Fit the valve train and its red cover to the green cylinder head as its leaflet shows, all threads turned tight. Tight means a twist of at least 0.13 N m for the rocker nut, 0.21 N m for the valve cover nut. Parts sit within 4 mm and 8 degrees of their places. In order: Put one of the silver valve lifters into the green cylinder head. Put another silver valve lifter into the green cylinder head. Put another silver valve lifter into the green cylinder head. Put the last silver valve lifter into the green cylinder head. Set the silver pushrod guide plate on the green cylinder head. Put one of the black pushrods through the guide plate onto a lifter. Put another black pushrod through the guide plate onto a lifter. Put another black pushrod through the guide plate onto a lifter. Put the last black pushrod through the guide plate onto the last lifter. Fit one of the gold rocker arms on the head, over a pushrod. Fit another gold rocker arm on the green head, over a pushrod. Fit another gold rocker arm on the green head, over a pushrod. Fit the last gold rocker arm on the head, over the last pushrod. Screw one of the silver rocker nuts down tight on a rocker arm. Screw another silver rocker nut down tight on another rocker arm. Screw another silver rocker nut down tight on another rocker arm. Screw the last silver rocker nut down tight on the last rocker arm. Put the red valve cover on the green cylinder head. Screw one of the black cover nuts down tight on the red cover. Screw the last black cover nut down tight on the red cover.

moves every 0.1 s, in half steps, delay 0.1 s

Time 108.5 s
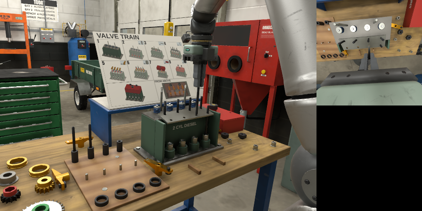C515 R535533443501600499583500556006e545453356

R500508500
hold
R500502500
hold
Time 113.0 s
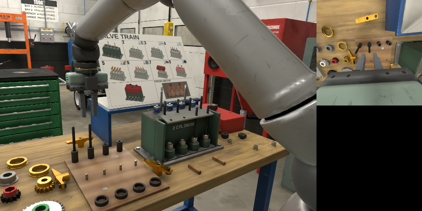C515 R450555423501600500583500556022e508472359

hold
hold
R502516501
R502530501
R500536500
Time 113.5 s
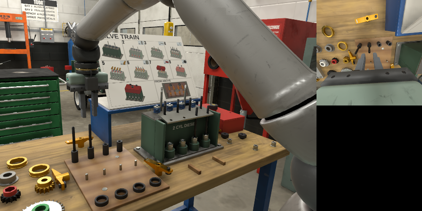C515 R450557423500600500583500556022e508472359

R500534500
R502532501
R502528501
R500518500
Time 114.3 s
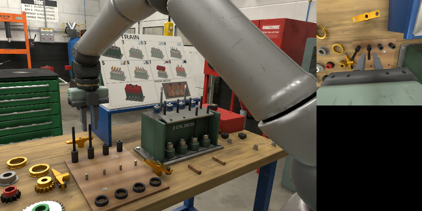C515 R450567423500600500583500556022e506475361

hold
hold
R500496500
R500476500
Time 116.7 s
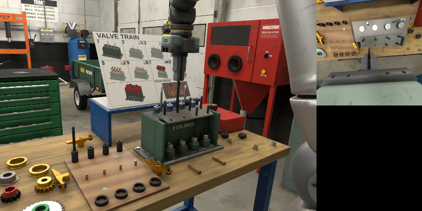C515 R520527433500600499583500556006e545450348

R523528513
R505520504
hold
hold
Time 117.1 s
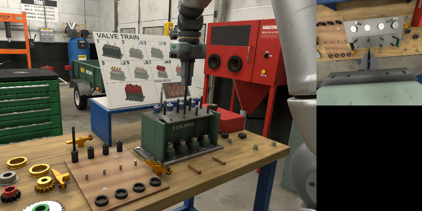C515 R524531435500600499583500556006e544451350

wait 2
R500504500498500499500
R500508503
R500508503
R500506500
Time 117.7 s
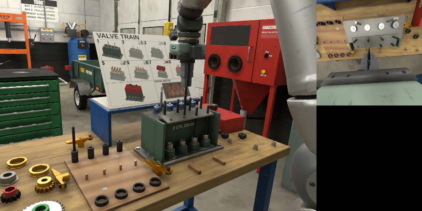C515 R524532436501600499583500556006e544452351

R500508500
R500510500
R500510500
R500508500
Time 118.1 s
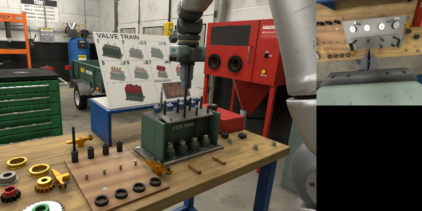C515 R524534436501600499583500556006e544452351

hold
hold
hold
R500518500
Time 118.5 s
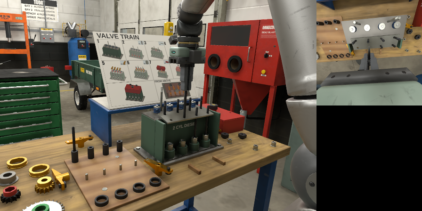C515 R524535436501600499583500556006e543452352

R500536500
R500542500
R500542500
R500544497
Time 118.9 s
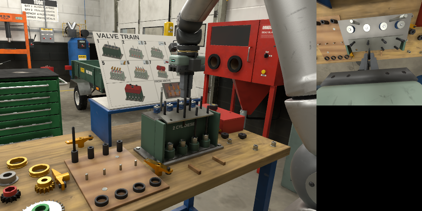C515 R524542436501600499583500556006e542453353

R500544497
R500542500
R500538500
R500530500
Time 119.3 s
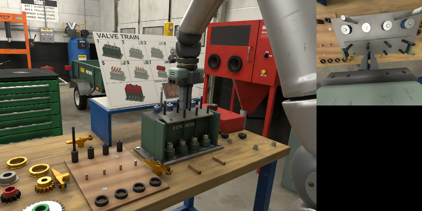C515 R524551436501600499583500556006e541454356

R500522500
R500512500
R500504500500502500513
hold
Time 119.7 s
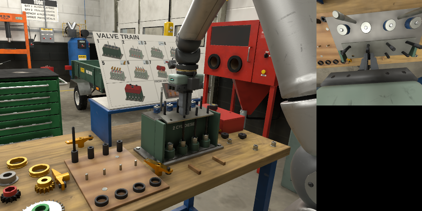C515 R524555435501600499583500556006e539455357

hold
hold
R500496500
R498476499
R491456496
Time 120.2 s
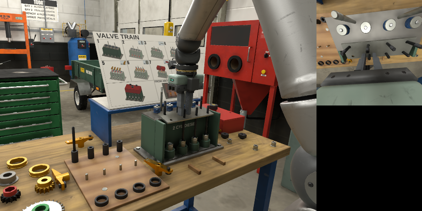C515 R524555435501600499583500555019e539455357

R463460479
R432476463
R415488453
R408492450500500500503
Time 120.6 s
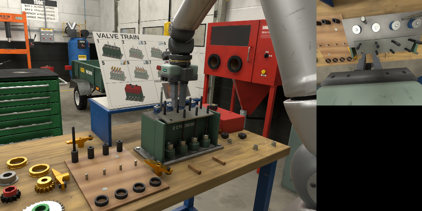C515 R516547431501600499583500555019e540453352

R404496452
R402500458
R397504467
R395508473e450518500
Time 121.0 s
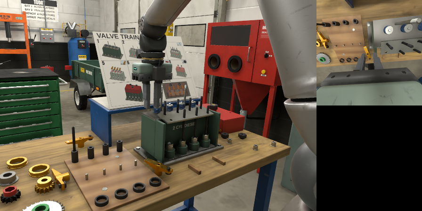C515 R495546421501600499583500555022e535453348

R393512481502500501500
R394516490
R395520495
R393522499
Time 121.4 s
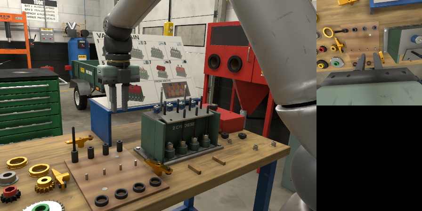C515 R471549416501600500583499555022e523459350

R393522501
R399520501
R418518502500500503500
R439512501
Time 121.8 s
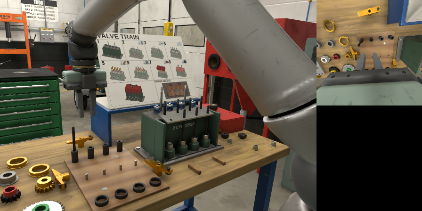C515 R448554416501600500583499555022e509470355

R469506501
R490502500
hold
hold
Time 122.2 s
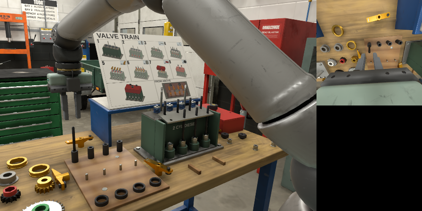C515 R440555416500600500583500555022e504475356

R503516500
R503530500
R502536501
R500534500
